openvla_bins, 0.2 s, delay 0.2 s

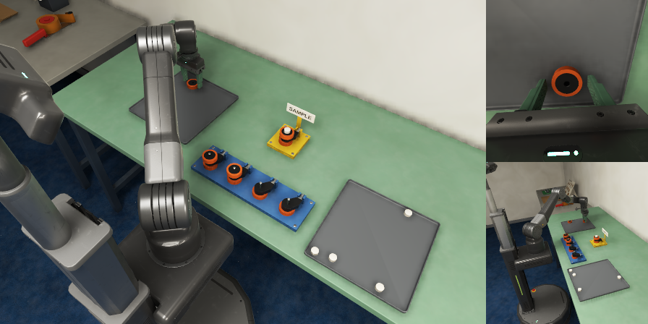R -206 -329 1496, -1 63 78, -81 -45 36, 66. Base. Camera 982, 1 -63 -78

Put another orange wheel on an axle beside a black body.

128 128 128 128 128 128 84 128 128 128
